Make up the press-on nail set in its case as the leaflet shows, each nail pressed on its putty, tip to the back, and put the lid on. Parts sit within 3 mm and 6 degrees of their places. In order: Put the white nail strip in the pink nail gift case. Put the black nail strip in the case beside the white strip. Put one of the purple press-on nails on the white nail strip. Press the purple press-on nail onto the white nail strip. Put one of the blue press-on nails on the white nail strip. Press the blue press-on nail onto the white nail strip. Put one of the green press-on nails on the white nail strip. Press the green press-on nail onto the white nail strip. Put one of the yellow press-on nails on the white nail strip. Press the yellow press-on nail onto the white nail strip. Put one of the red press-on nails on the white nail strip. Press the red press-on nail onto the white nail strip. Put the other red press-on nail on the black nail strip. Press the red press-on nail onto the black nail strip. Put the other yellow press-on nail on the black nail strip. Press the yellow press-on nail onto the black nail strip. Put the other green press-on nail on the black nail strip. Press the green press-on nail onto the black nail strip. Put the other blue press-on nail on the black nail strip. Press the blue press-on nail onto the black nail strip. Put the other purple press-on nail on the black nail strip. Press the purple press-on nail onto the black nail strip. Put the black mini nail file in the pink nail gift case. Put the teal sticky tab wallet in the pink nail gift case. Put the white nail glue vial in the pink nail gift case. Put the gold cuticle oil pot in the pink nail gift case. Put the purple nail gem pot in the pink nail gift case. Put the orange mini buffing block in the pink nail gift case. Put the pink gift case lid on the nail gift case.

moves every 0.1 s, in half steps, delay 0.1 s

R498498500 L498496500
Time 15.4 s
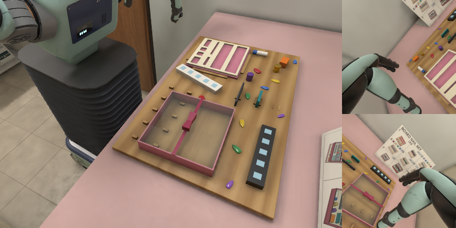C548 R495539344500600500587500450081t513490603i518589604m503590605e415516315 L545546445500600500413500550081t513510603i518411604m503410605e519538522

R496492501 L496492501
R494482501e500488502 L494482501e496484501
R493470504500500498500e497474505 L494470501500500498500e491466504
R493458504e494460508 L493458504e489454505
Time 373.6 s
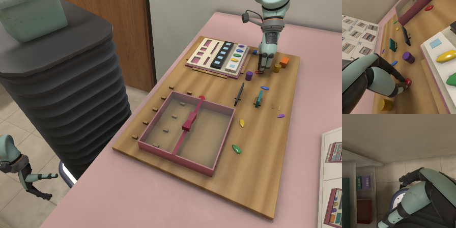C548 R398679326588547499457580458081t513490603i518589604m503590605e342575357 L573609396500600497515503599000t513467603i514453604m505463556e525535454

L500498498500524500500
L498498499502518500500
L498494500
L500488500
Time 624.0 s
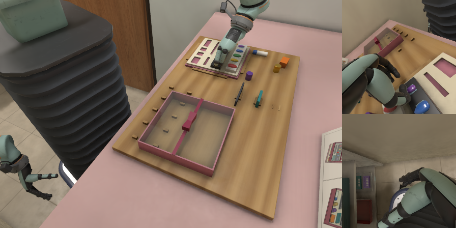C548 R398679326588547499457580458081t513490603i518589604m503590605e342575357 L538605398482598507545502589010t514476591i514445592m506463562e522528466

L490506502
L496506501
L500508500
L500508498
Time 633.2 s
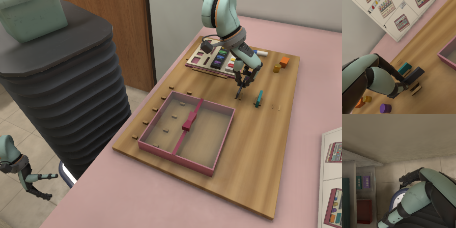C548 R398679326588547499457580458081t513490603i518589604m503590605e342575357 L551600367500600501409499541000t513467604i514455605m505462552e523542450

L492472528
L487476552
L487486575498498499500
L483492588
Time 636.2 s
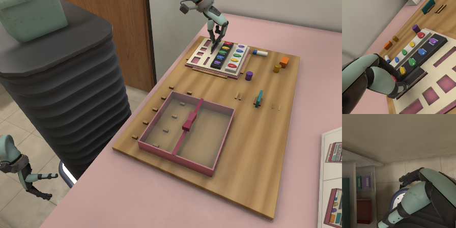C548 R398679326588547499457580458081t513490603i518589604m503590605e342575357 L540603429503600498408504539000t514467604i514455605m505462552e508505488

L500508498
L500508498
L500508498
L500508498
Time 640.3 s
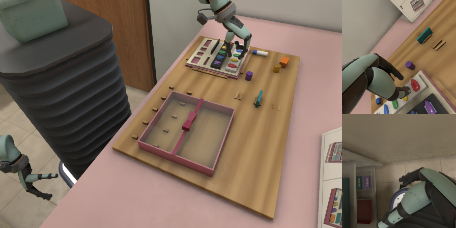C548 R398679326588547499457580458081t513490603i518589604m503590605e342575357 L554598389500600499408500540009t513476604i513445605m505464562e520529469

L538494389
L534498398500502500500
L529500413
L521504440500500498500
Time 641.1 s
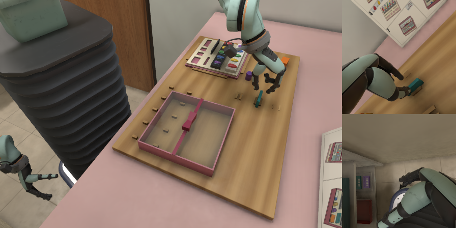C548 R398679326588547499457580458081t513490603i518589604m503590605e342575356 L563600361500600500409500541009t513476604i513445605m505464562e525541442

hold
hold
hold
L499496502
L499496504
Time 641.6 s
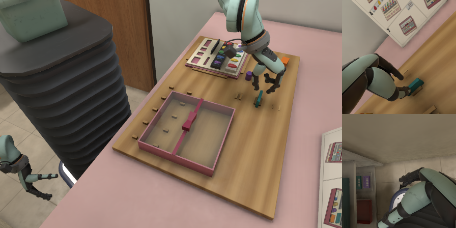C548 R398679326588547499457580458081t513490603i518589604m503590605e342575356 L563600362500600500409500541009t513476604i513445605m505464562e525541443

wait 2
L498498500
hold
L498502500
L498512499
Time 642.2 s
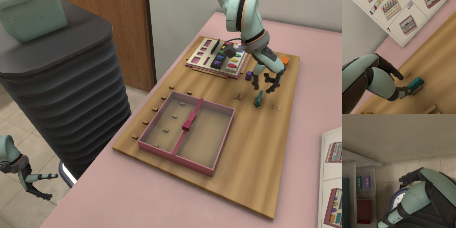C548 R398679326588547499457580458081t513490603i518589604m503590605e342575356 L563600362500600500409500541009t513476604i513445605m505464562e525541443

L498518499
L498518499
L498516499
L498514499500500500500
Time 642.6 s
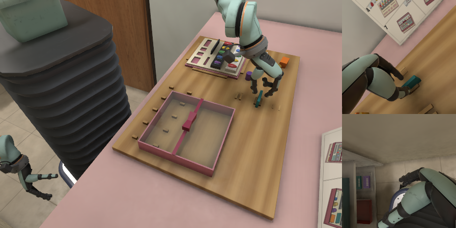C548 R398679326588547499457580458081t513490603i518589604m503590605e342575356 L563605362500600500409500541009t513476604i513445605m505464562e524543442

L500510500
L500506500
L498502500
hold
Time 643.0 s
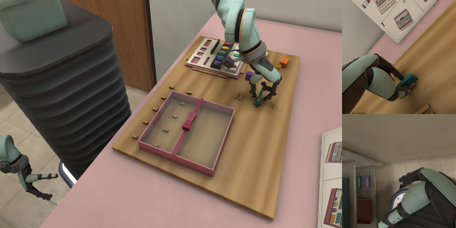C548 R398679326588547499457580458081t513490603i518589604m503590605e342575356 L563607362500600500409500541009t513476604i513445605m505464562e524544441

hold
Lt500498500i500503500
Lt500496500i500505500
Li500505500
Lt500496500i500506500
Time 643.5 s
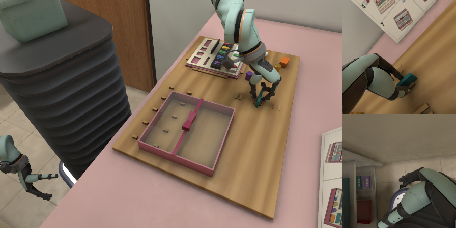C548 R398679326588547499457580458081t513490603i518589604m503590605e342575356 L563607362500600500409500541004t513473604i513449606m505464562e524544441

Lt500497500i501506500
Lt500497500i501506500
Lt500496500i501506499
Lt500499500i500504499
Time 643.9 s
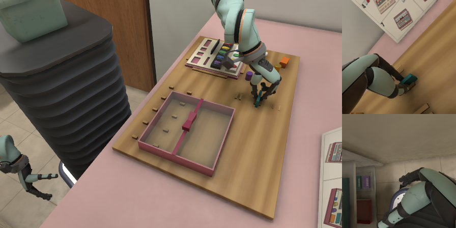C548 R398679326588547499457580458081t513490603i518589604m503590605e342575356 L563607362500600500409500541000t513471605i514454606m505464562e524544441

Lt501495498i501507497m500500499
Lt501490496i502511495m500500497
Lt501489496
Li502511496m500500497
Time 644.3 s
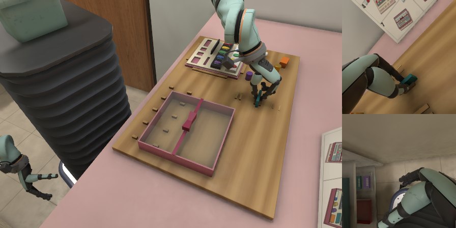C548 R398679326588547499457580458081t513490603i518589604m503590605e342575356 L563607362500600500409500541000t513470604i514455605m505463560e524544441

Lm500500497
hold
Lm500500497
hold
hold
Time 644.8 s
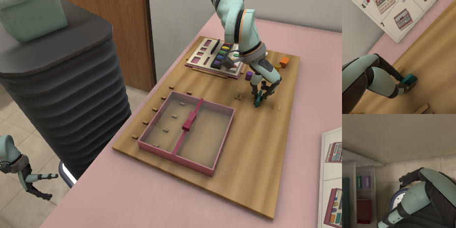C548 R398679326588547499457580458081t513490603i518589604m503590605e342575356 L563607362500600500409500541000t513470604i514455606m505463556e524544441

L498494500m500500498
L498490500
L498484500
L498478500m500499499
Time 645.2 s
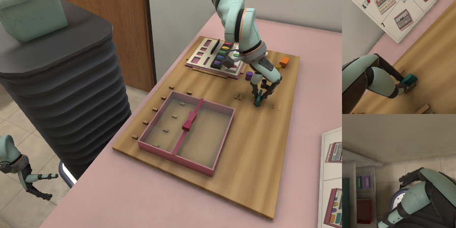C548 R398679326588547499457580458081t513490603i518589604m503590605e342575356 L563605362500600500409500541000t513470604i514455606m505463554e524544441

L498476500
L498474500e509484504
L498474500
L498478500
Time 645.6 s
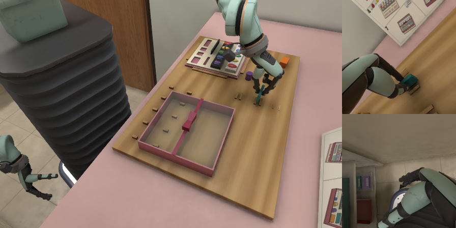C548 R398679326588547499457580458081t513490603i518589604m503590605e342575357 L563601362500600500409500541000t513470604i514455606m505462553e525541442

L500486500
hold
L498496500
hold
L497494503
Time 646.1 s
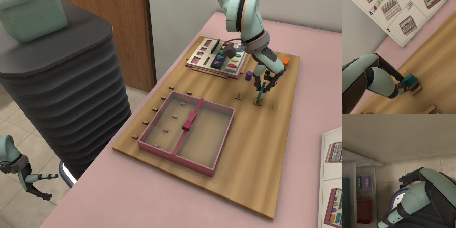C548 R398679326588547499457580458081t513490603i518589604m503590605e342575357 L563600362500600500409500541000t513470604i514455606m505462553e526540443

L489488513
L480482529500500502500
L466484549
L454490566499498504500
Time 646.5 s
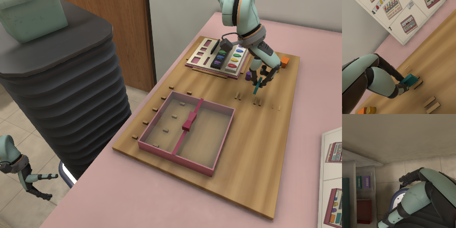C548 R398679326588547499457580458081t513490603i518589604m503590605e342575357 L558597370499600500409499541000t513470604i514455606m505462553e525538450

L446494578
L443496581501498504500
L441498581501500506500
L443498581499500506500e477450571
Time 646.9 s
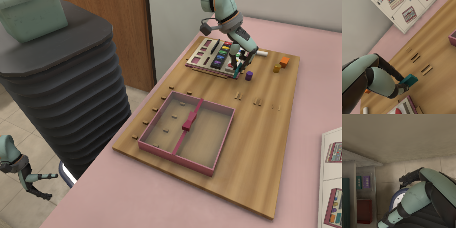C548 R398679326588547499457580458081t513490603i518589604m503590605e342575357 L545597387496600499408496540000t513470604i514455606m505462553e520532466

L443500581499498506500
L443500581501498506500
L449502573501498506500
L457508561t503490497m500500499
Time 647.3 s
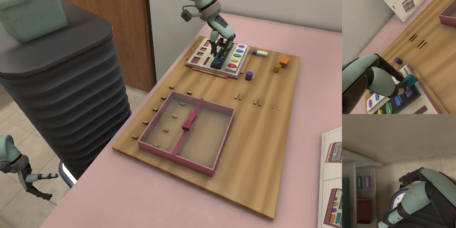C548 R398679326588547499457580458081t513490603i518589604m503590605e342575356 L534598404493600499408494538000t513470604i514455606m505462553e515521480

L470516540501500504500
L485518522
L494512510
hold
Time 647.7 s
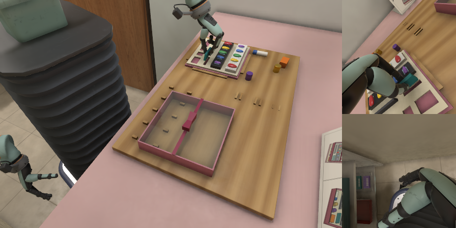C548 R398679326588547499457580458081t513490603i518589604m503590605e342575356 L531601409491600499408492539000t514470604i514455606m506462552e512519483

hold
hold
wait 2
L499498496
hold
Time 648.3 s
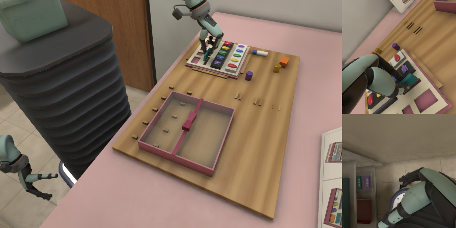C548 R398679326588547499457580458081t513490603i518589604m503590605e342575356 L531601408491600499408492539000t514470604i514455606m506462552e512519483

hold
L500496498
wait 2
L500502500498502500500
L500506502496504501500
L500506502496504501500
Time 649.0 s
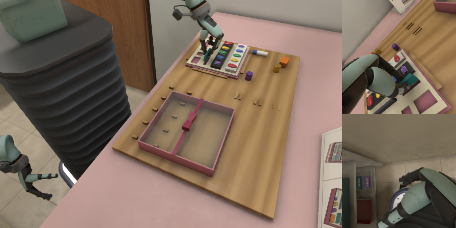C548 R398679326588547499457580458081t513490603i518589604m503590605e342575356 L531602408491600498409492540000t514470604i514455606m506462552e512519483

L502506500
L502506500498502500500
L500508500
L498508499
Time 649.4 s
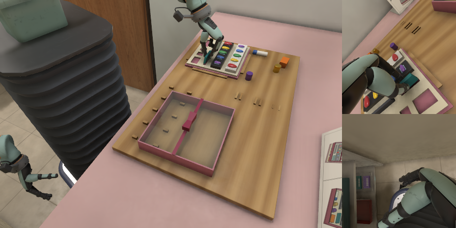C548 R398679326588547499457580458081t513490603i518589604m503590605e342575356 L532604409490599496409493542000t514470604i514455606m506462552e512520483

L498508499
L500504498
Lt501490497
hold
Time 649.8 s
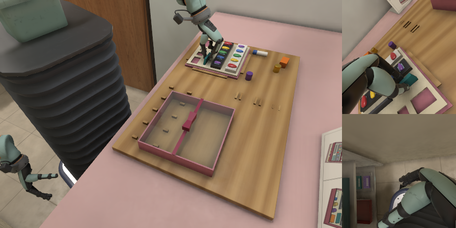C548 R398679326588547499457580458081t513490603i518589604m503590605e342575356 L531605409490599496409493542000t513470604i514455606m506462552e511521483

hold
L500498498
hold
hold
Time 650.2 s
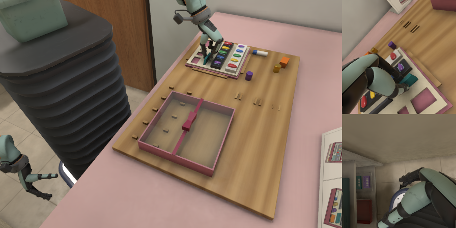C548 R398679326588547499457580458081t513490603i518589604m503590605e342575356 L531605408490599496409493542000t513470604i514455606m506462552e511521483

hold
L500498498
hold
hold
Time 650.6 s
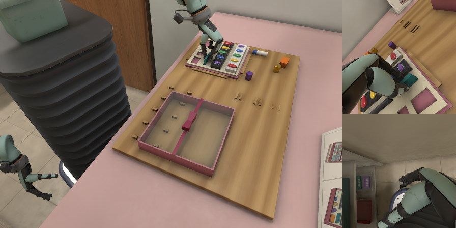C548 R398679326588547499457580458081t513490603i518589604m503590605e342575356 L532605408490599496409493542000t513470604i514455606m506462552e511521483

hold
Lt501493498i501508497
Lt500498499i500502499
Lt500501500i500499500
Lt500501500i500499500
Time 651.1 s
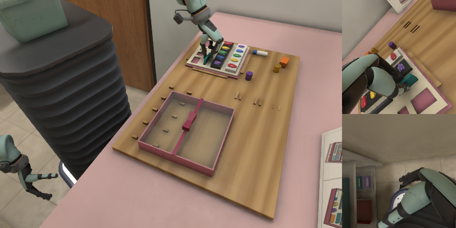C548 R398679326588547499457580458081t513490603i518589604m503590605e342575356 L531605408490599496409493542000t513471604i514455606m506462552e511521483

Lt500502500i500498500
Lt500502500i500498500
Lt500505500i499493500m500500502
Lt500504500m500501504
